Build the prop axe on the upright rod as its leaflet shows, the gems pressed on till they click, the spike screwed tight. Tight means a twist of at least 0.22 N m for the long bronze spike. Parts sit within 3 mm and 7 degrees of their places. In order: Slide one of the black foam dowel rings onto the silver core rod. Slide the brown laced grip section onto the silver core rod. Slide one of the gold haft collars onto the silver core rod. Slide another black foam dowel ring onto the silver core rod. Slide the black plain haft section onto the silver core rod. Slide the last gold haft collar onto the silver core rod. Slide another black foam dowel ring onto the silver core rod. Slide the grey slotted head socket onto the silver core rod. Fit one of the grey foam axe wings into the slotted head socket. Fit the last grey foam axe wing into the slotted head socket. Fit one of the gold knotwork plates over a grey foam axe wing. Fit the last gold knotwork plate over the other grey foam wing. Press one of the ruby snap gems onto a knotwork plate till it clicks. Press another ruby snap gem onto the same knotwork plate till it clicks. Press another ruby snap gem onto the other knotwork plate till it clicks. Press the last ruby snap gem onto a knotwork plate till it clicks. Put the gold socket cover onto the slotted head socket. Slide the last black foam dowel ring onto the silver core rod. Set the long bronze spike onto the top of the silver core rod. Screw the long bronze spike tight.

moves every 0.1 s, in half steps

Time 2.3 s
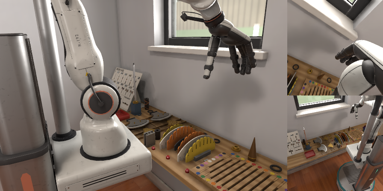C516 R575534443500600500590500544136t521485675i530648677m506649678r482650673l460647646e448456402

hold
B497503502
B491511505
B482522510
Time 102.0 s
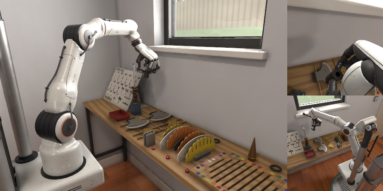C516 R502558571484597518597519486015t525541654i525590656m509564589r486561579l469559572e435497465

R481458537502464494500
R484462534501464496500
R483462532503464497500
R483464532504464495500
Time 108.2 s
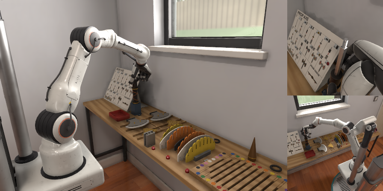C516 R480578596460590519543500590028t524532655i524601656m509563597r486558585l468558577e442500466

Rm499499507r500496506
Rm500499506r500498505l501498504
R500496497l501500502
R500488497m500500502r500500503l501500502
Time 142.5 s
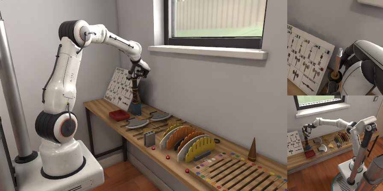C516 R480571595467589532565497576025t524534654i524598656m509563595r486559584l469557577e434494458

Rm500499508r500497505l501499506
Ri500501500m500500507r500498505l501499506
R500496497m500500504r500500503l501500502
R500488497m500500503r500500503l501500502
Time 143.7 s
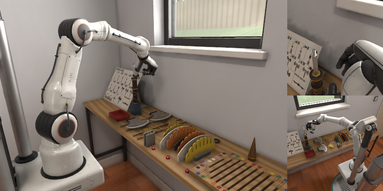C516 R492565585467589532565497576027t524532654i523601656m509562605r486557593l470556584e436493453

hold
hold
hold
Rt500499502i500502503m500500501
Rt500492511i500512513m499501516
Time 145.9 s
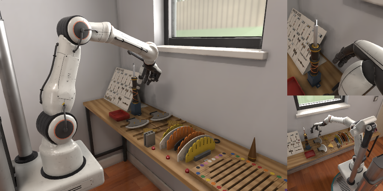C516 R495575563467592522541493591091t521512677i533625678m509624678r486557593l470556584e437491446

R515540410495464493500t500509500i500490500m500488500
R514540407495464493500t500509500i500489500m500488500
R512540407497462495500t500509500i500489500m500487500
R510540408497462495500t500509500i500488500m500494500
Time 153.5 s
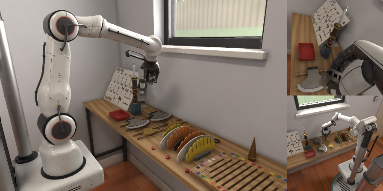C516 R494572532482598500509501600029t522541676i534591678m509591678r486560579l469560572e429487435

R485426579504538498500
R486426578503536497500
R485426579503536497500
R483428578504536498500
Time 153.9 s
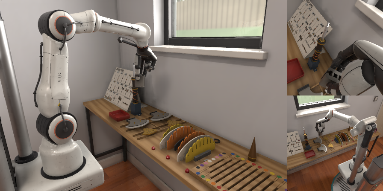C516 R491556550483598505536501593029t522541676i534591678m509591678r486560579l469560572e426487437

R483428578504536498500
R485426579503536497500
R483426581501536498500
R485426579501536498500
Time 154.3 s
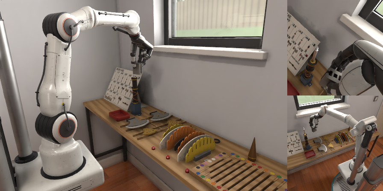C516 R488540568485598510561501580029t522541676i534591678m509591678r486560579l469560572e428489444

R484428576501534498500
R484430576501534498500
R485442566501530498500
R488458551501524498500
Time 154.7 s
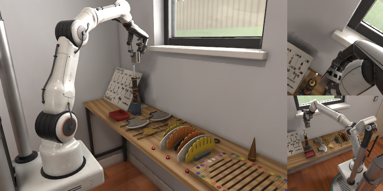C516 R485526585489598513579500561029t522541676i534591678m509591678r486560579l469560572e431494461

R494482529501514498500
R498504511
R500508500
R500502497
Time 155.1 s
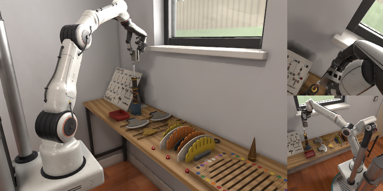C516 R485525590491599514583500556029t522541676i534591678m509591678r486560579l469559572e432497466

hold
hold
R495502503
R487504512500500497500t503519495m499490496r499501500
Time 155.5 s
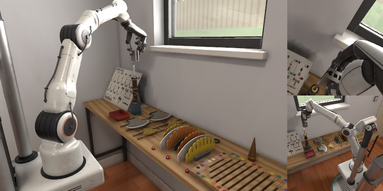C516 R484526591491599514583499556029t522541676i534591678m509591678r486560579l469559572e432497466

R480512523498502496500
R479516524498502496500
R487524515
R495528503
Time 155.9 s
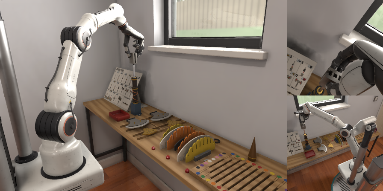C516 R481531596493599513583498556029t523541676i534591678m509590677r485561580l469559572e431499470

R500530497
R500532497
R501536496
R500540497
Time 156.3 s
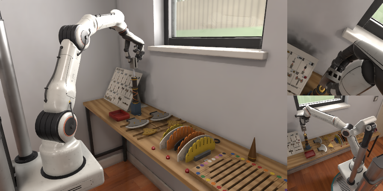C516 R481539596493599513583498556029t523540676i534591678m509590677r485561580l469559572e430498467

R500548497
R498556496
R500550497
R500536497
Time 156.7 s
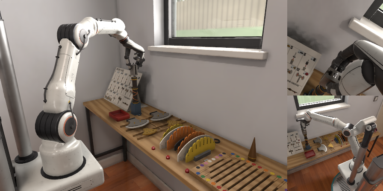C516 R481551596493599513583498556029t523540676i534591678m509590677r485561580l469559572e429496466

R500524497
R498516496
R498506496
hold
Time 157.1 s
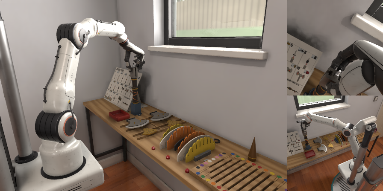C516 R480554595493599514583498556029t523541676i534591678m509590677r485561580l469559572e429496465

R500500497t501519495m500491497
hold
Rt500514497i499493499m500493498
Rt500505499i500498499m499498499
Rt500499500i500501500m499500500
Rt500499500m500501500
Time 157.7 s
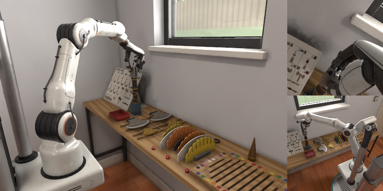C516 R481554595493599513583498556031t522539677i534592678m509591678r485561580l469559572e429496465

Rt500498500i500502500m500502500
R500500497t500498500i500502500m500503500
Rt500495500i500506500m500507500r500499502l500499502
Rt500493500i500508500m500509500r501496505
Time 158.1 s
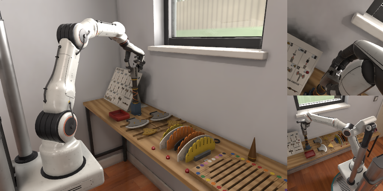C516 R481554595493599513583498556036t522537677i534594678m509594678r485561580l469559572e429496465

Rt499495500r500498509l501497507
Rr500500506l501499504
Ri500501500r500500504l501498507
Rr500500503l501499506
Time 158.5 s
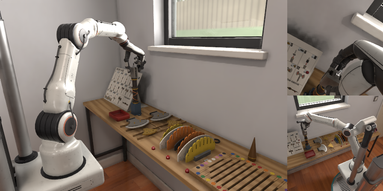C516 R481554595493599513583498556049t522531677i534601678m509602678r486558588l469557579e429496465

R500496497r500500503l501498504
R500488497r500500503l501500502
R501478493r500500503
R512474476r500499502
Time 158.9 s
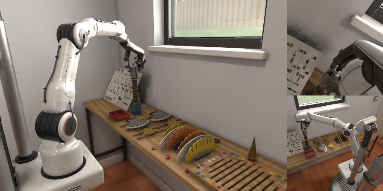C516 R481552595493599513583498556050t522531677i534602678m509602678r486558593l470555584e429496465

R527476460
R536482446
R534490445
R527496457
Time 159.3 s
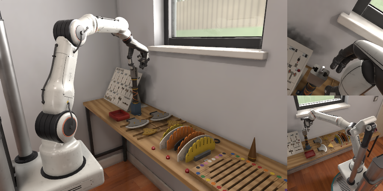C516 R487549585493599514583498556050t522531677i534602678m509602678r486557594l470556584e429493457

R517496475
R506496487
hold
R500498497498500499500
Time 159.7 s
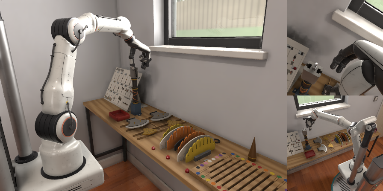C516 R490548582493599514583498556050t521531677i534602678m509602678r486557594l470556584e429492455

R500498497
hold
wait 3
R500496497
hold
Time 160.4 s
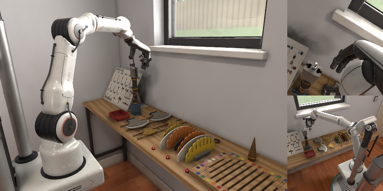C516 R490548582493599513583498556050t521531677i534602678m509602678r486557594l470556584e429492455

hold
hold
R501498496
R504494495501500498500
R511488496504502495500
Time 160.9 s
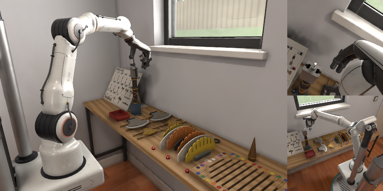C516 R491548582494599514583497556050t521531677i534602678m509602678r486557594l470556584e429492455

R518482497506502490500
R525476498509502484500
R530466496511502481500
R531458498514502478500
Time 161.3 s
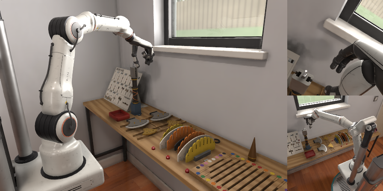C516 R496543582505598519583485554050t521531677i534602678m509602678r486557594l470556584e428491452

R533452499517502475500
R528444501521498473500
R521438503522494471500
R510434504522492471500
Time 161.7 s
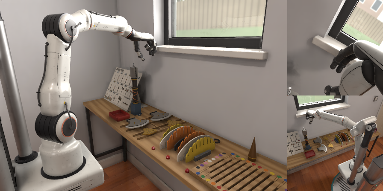C516 R504529584525590535575459552050t521531677i534602678m509602678r486557594l470556584e425489446

R496432507522486471500
R482432508524480473500
R468438507521476476500
R452448504518472479500
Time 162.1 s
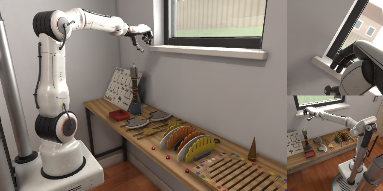C516 R500515587535577553556437554050t521531677i534602678m509602678r486557594l470556584e422487438

R436458500516468482500
R423472497513464485500
R414486492508462488500
R410504485499462492500
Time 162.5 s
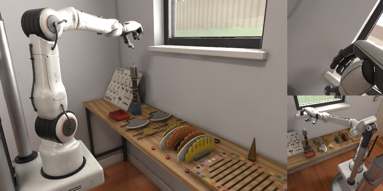C516 R484509588529570565535429560050t521531677i534602678m509602678r486557594l470556584e418486429

R406520477497462495500
R409534471491462498500
R412546464484464500500
R420554458482468503500
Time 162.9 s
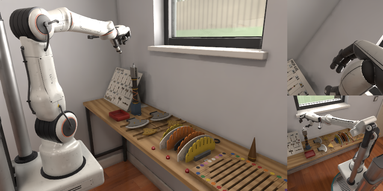C516 R461517581512574566512433573050t521531677i534602678m509602678r486557594l470556584e414486420

R431554454482472503500
R441550455480476501500
R451550455480478501500
R462544459482482503500
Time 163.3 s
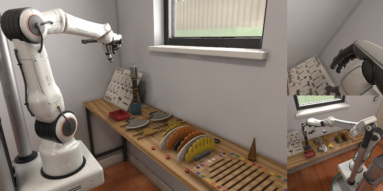C516 R447529571501582557499443582050t521531677i534602678m509602678r486557594l470556584e411487413

R470536464485486503500
R479526472487490502500
R487518481490494502500
R495506490
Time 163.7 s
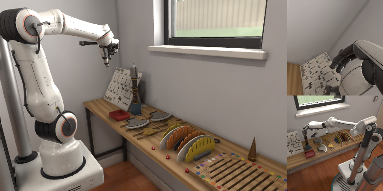C516 R443534566497586550495450586050t521531677i534602678m509602678r486557594l470556584e410487411

hold
hold
hold
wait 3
R501500498
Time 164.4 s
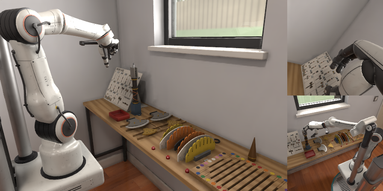C516 R443534566497587550495450586050t521531677i534602678m509602678r486557594l470556584e410487411

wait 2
R501498498
hold
Rt500499500i500502501m500499500
Rt500490502i498513503m499490495
Rt500474502i495529502m498469472
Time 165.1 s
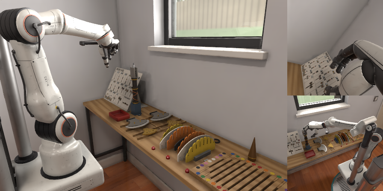C516 R443535566497587550495450586054t521528677i533607680m508599676r486557594l470556584e410487411

Rt500467501i492532500m500462444
Rt500468497i490525497m502475445
Rt500479496i493517495m502495464
Rm500500485
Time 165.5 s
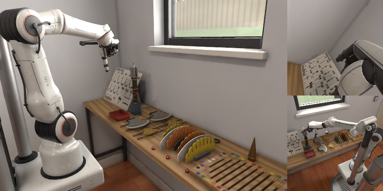C516 R443535566497587550495450586093t521488676i522643678m509561612r486557594l470556584e410487411

Ri499505498m500500494
hold
R501500498500498500500t500504501i500496500
R503504497498496499500t500510501i500491500m500500499
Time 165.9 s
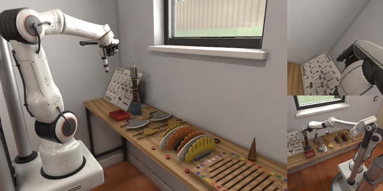C516 R443535566497587550495450586096t521485675i522643678m509561606r486557594l470556584e410487412

R510512495498490496500t500514501i500492499
R514524493498482496500t500513500i500494498
R519534493497476495500t500512500i500492499
R522542490497470492500t500512500i500488500
